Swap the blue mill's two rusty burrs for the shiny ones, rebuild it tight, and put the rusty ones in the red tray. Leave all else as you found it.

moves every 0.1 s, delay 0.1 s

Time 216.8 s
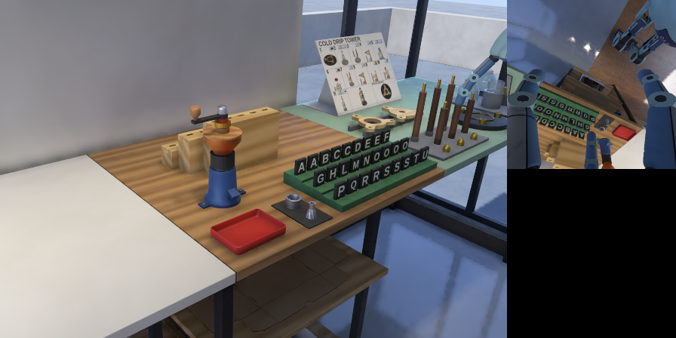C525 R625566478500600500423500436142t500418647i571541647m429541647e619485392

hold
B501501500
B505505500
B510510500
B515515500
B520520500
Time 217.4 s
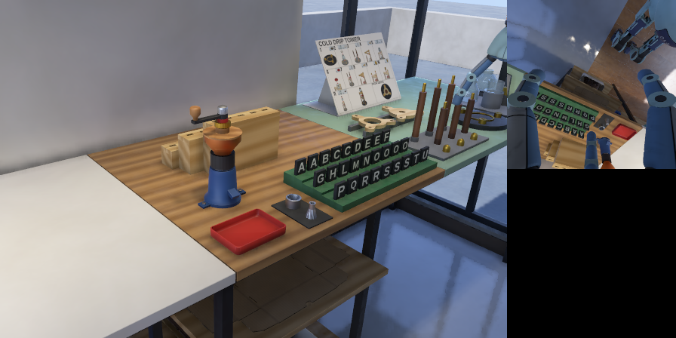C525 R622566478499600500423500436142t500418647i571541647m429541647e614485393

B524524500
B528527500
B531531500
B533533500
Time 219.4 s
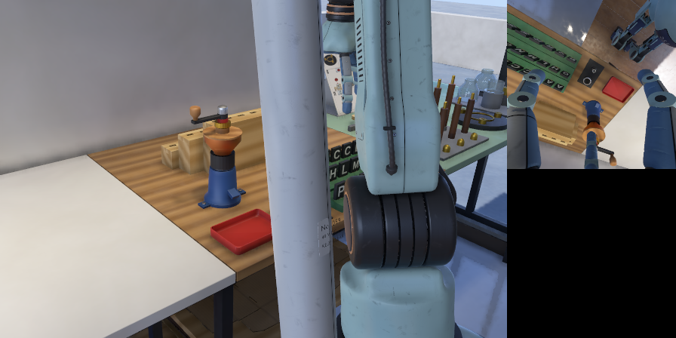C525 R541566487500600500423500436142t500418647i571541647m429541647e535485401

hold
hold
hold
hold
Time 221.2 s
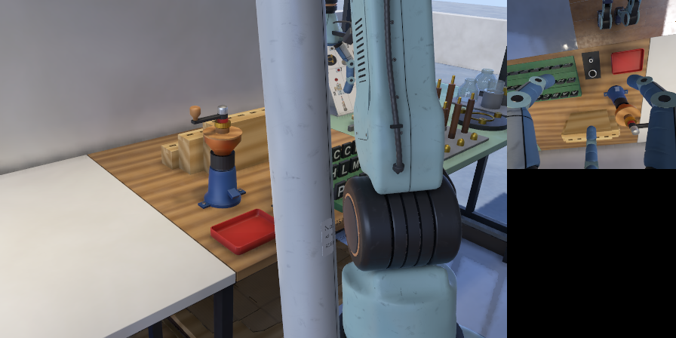C525 R528563491500600500401500516112t500434647i555532647m445531647e533486405

R478499507501554500500t500507500i490494500m510494500
R478499507501555501500t500508500i490494500m510494500
R478499507501554501500t500508500i490494500m510494500
R479499507500554500500t500508500i490494500m510494500
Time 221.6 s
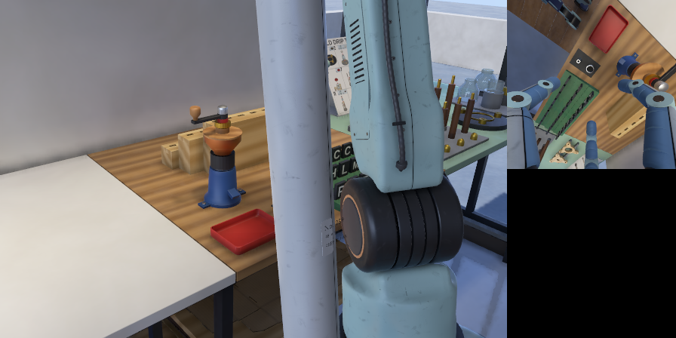C525 R519562494500600500444500583087t500443647i542524647m458524647e532488409

R479499507500555500500t500509500i490494500m510494500
R479500506501555501500t500509500i495497500m505497500
R480500506501555501500t500511500i495497500m505497500
R480499507501555500500t500512500
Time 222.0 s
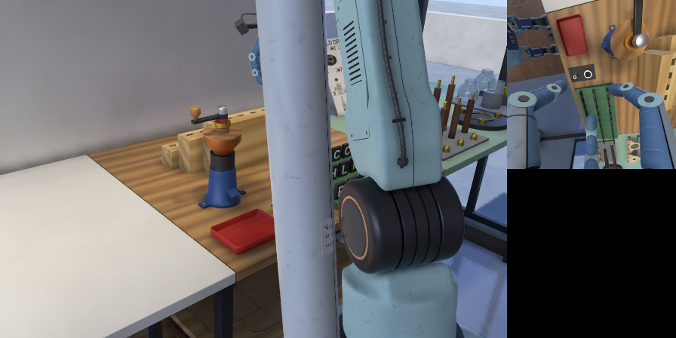C525 R509562497500600500521500598065t500454647i533519647m467519647e529490413

R480501507500554500500t500504499i492496498m508496498
R479501506500554500500t500515496i479488492m521488492
R478501506501554500500t500506499i494496498m506496498
R478501507501554500500t500500501i507504502m493504502
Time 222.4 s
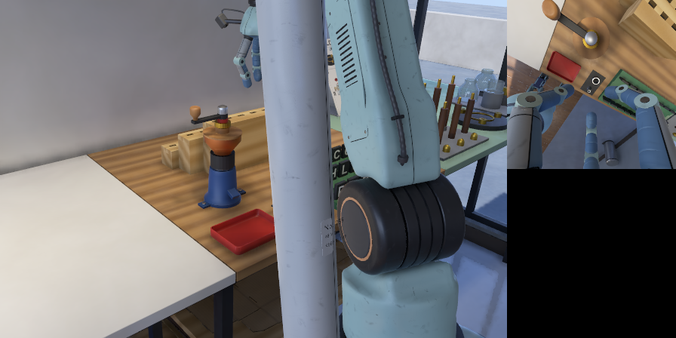C525 R501562500501600500585500552034t500468645i519511643m481511643e526492418

R477502508501554501500t500495502
R476503508501555501500
R475506508501554500500
R475510508500554500500
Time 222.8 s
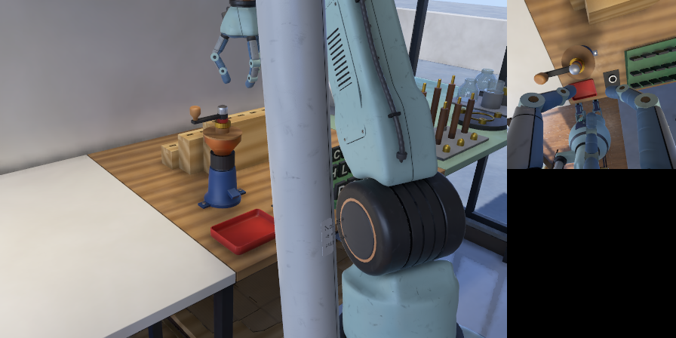C525 R490563503500600500597500474052t500465646i529517646m471517646e522496423

R476514508500551500500
R484517505501536500500
R493517502501519500500
R499511500500507501500
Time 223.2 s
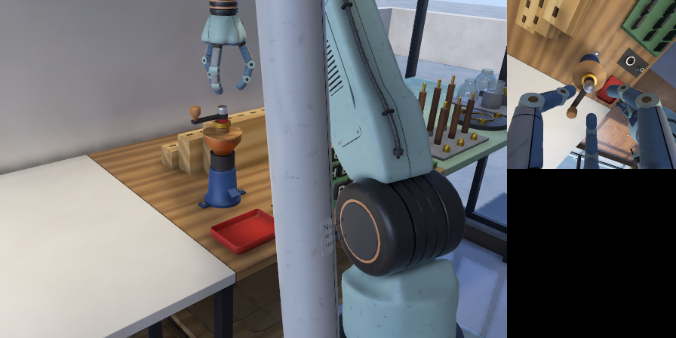C525 R482569506501600500563499423053t500465646i530517646m470517646e518500427

R500504500500502501500
hold
hold
hold
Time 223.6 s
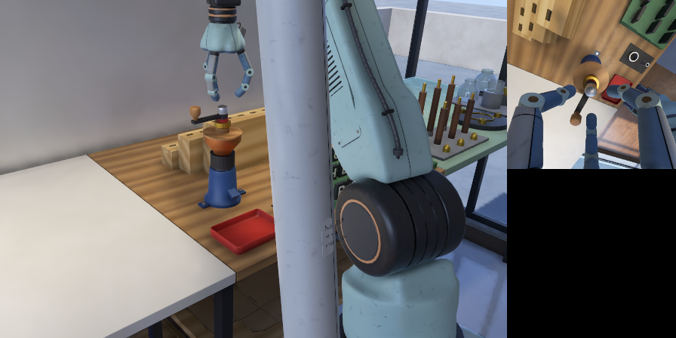C525 R482571506500600500560500420053t500465646i530517646m470517646e519500427

R499506500t500505500i496498500m504498500
R499512499
R499515499t500505500i496498500m504498500
R500516500t500505500i496498500m504498500
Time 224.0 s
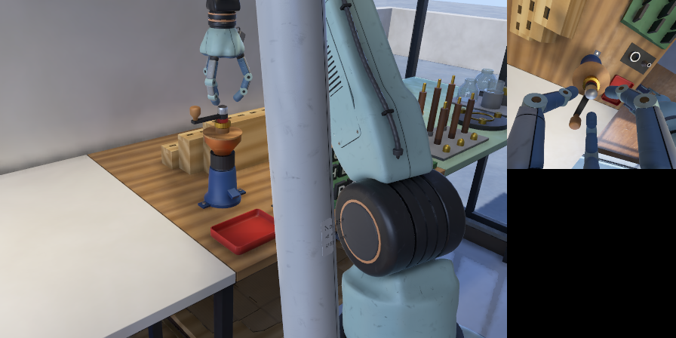C525 R482575505500600500560500420044t500470646i526515646m474515646e518500427

R500515500t500505500i496498500m504498500
R500513500t500505500i496498500m504498500
R500507500t500505500i496498500m504498500
R500502500t500505500i496497500m504498500
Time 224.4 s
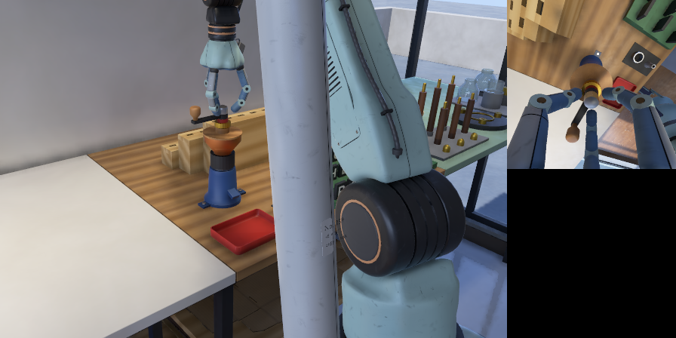C525 R482580506500600500560500420033t500476646i522513646m478513646e518501428

Rt500505500i496497500m504498500
Rt500505500i496497500m504497500
Rt500505500i496498500m504497500
Rt500499500i496498500m504497500
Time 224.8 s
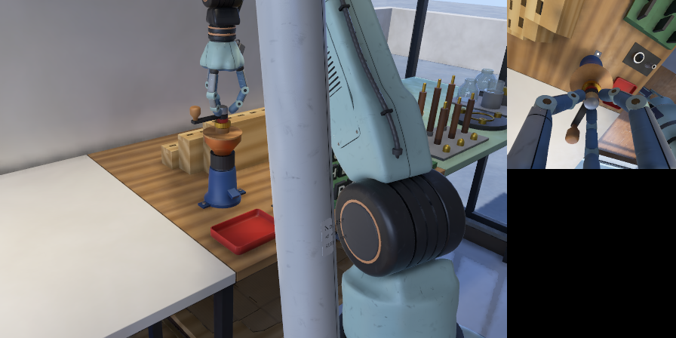C525 R482580506500600500560500420023t500482647i517510647m483510647e518501428

Rt500499500i496498500m504498500
Rt500504498i497498498m503498498
Rt500512496i489493494m511494494
Rt500517492i481489488m519490488
Rt500518491i479488487m521489487
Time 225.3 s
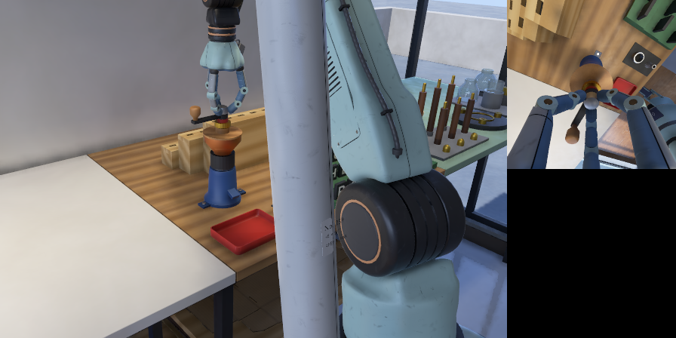C525 R482581506500600500560500420018t500483646i515509646m485508646e518501428

hold
hold
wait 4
R500499499500475500500
R500499499500450500500
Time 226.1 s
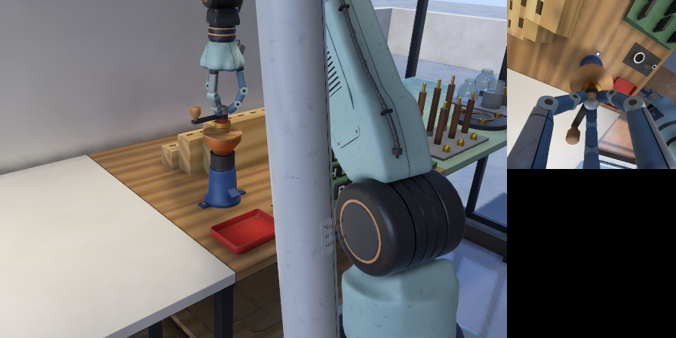C525 R482581506500600500563500423018t500483646i515509646m485508646e518501428

R500499499500439500500
R501499500500440500500
R501499500500439500500
R500499500499439500500
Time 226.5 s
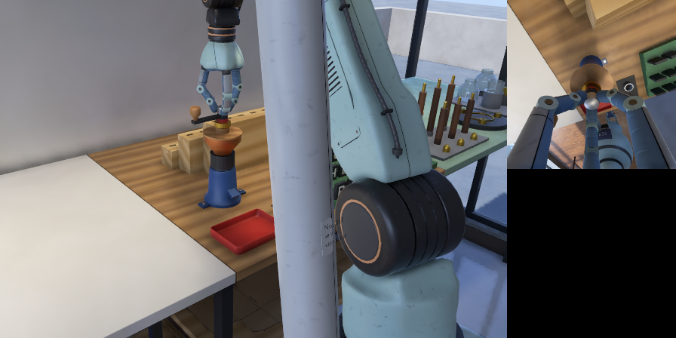C525 R482581506500600500600500500017t500483646i515509646m486509646e518501428

R500499500499440499500
R500499500500439500500
R500499500500440500500
R501499500500440500500
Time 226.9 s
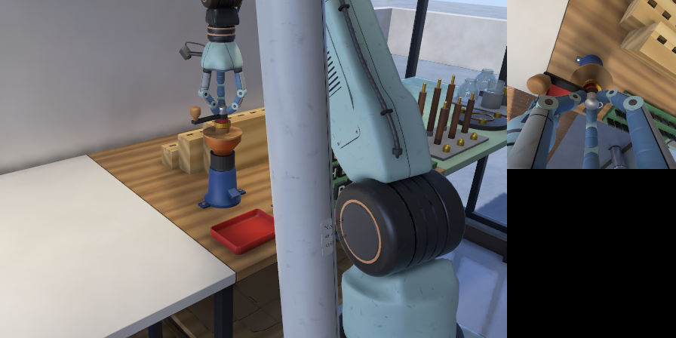C525 R482581506500600500562500578017t500484646i515509646m486509646e518501428

R500499500499440500500
R500499500499439500500
R500499500500440500500
R500499500500439500500i479490488m520489488
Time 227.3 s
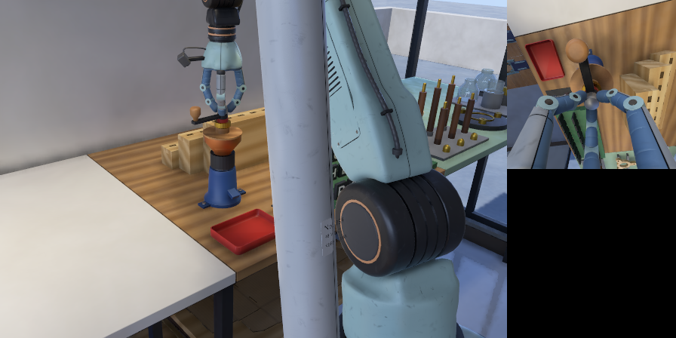C525 R482581506500600500478500598017t500484646i515509646m486509646e518501428

R500499500500439500500
R500499500500438500500
R500499500500439500500
R500499500499439500500
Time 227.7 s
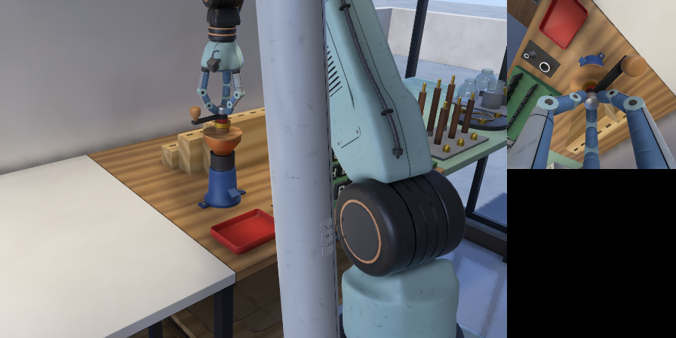C525 R482580506500600500410499543017t500484646i514509646m485509646e518500428

R500499500499440499500
R500499500500440500500
R500499500500440500500
R500499499500441500500
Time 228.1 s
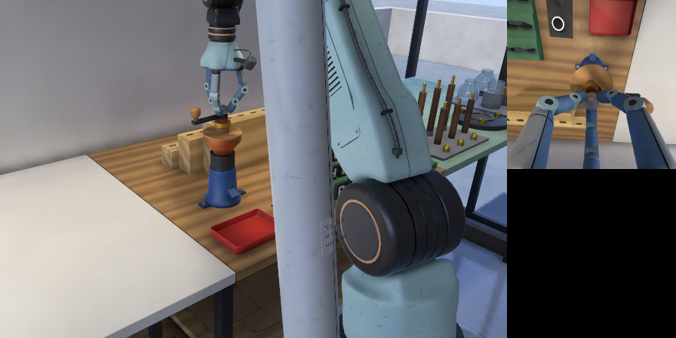C525 R482580506500600500410500457017t500484646i514510646m485509646e518501428

R499499499500439500500
R500499499500439500500
R500499499500439500500i481488488m521490488
R500499499499442500500
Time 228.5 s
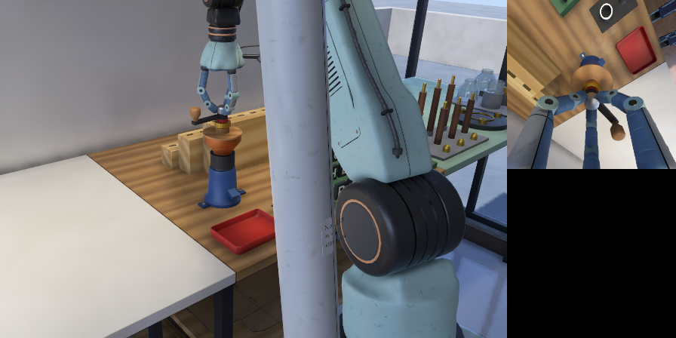C525 R482580506500600500477500403017t500484646i514509646m485508646e518501428

R500499499499464500500
R500499499500487500500
hold
hold
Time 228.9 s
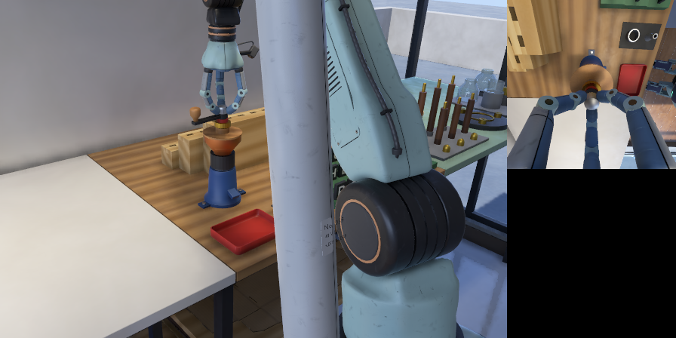C525 R482580506500600500521500402017t500484646i515509646m486509646e518501428

Rt500517491i480490488
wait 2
R500499499500502500500t500509496i489495495m511495495
R500499499500507500500t500499500i500499500m501500500
R500500499500526500500t500498500i502501500m498501500
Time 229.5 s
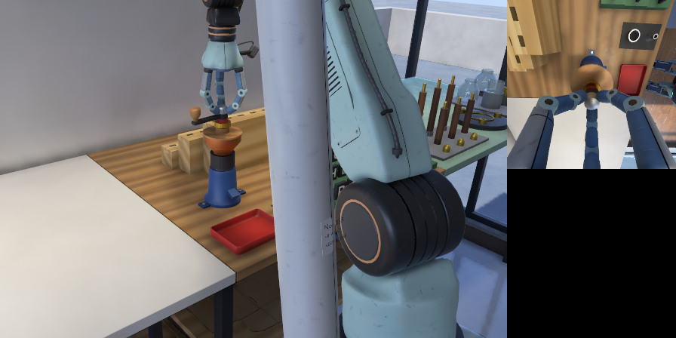C525 R482580506500600500517500402019t500483646i516509646m485510646e518501428

R500500499500546500500t500496500i503502500m496502500
R501500500500557500500
R501500500500559500500i502502500
R500500500500561500500t500498500m498500500
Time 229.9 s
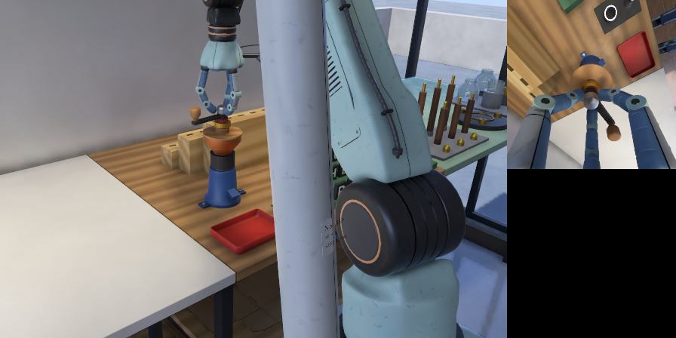C525 R482580505499600500443500418026t500479646i518510646m482511646e518501428

R499500500500560500500i501501500
R500500500500560500500i501501500
R500500500500560500500t500499500m499500500
R500500500500561500500
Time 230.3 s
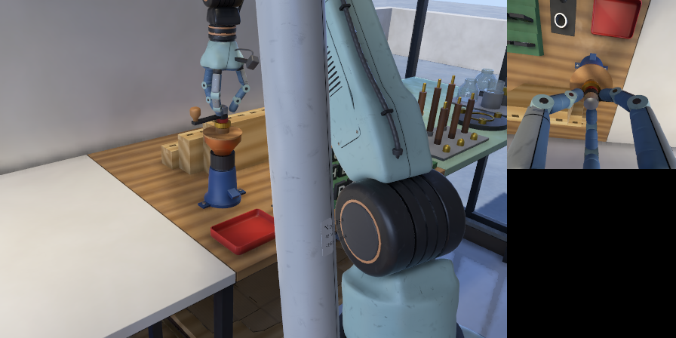C525 R482580505499600500400499492029t500477647i520512646m481511646e518500428

R500500500500561500500
R500500500500560500500
R500500500500560500500
R500500500500560500500
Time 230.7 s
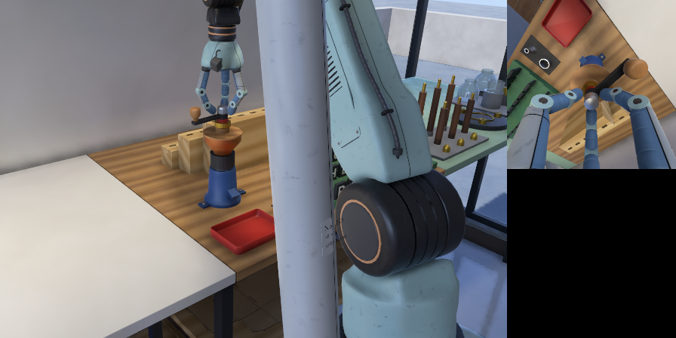C525 R482580505500600500432500574030t500477647i520512646m480511646e518501428

R500500500500560500500
R500500500500561500500
R500500500501560500500
R500500500501561500500
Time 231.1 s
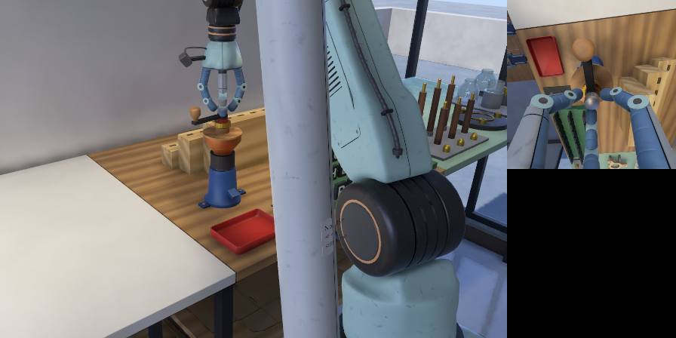C525 R482580505500600500515500599030t500477647i520512646m480511646e518501428

R500500500500560500500
R500500501500560500500
R500500500500560500500
R500500500501560500500
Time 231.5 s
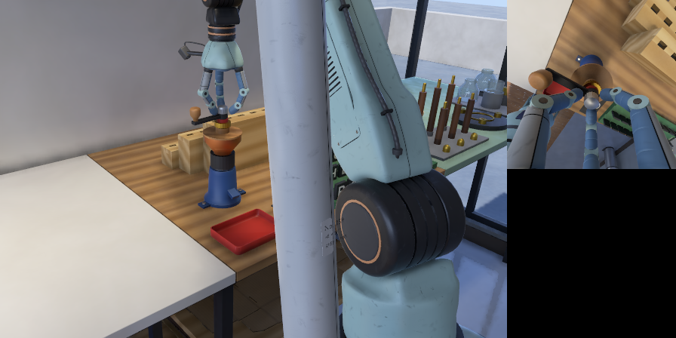C525 R482580506500600500586500550030t500477647i520512646m480511646e518501428

R500500500501561500500
R500500500500560500500
R500500500500560500500
R500500500501561500500
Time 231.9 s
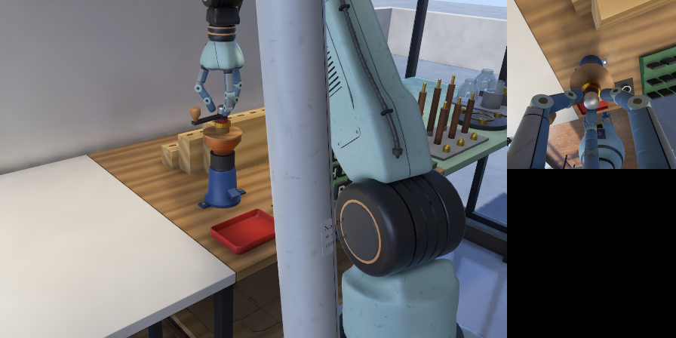C525 R482580506500600500593500463030t500477647i520512646m480511646e518501428

R500500500501555500500
R500500500500536500500
hold
hold
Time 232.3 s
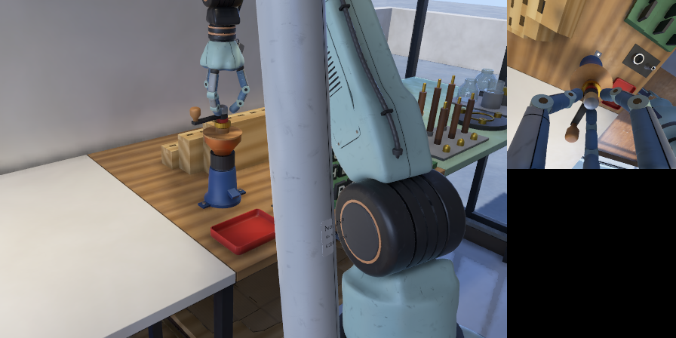C525 R482580506500600500561500421030t500477647i520512646m480511646e518501428

hold
R500500499500500500500
hold
R500500500
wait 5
R500501500
hold
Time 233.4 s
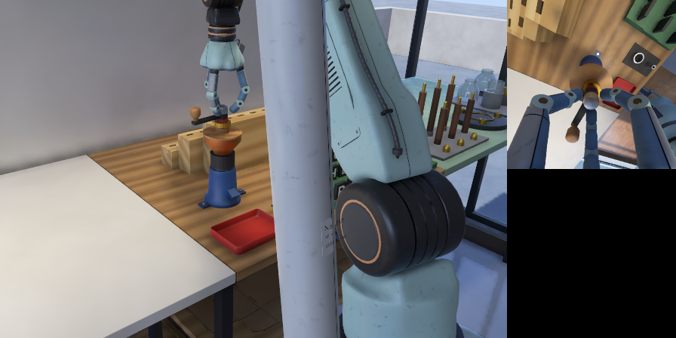C525 R482580505500600500561500421030t500477647i520512646m480511646e518501428

hold
hold
R500500500500499500500t500505500i496497500m504498500
R500500500500498500500
R500500500500497500500t500505500i496497500m504498500
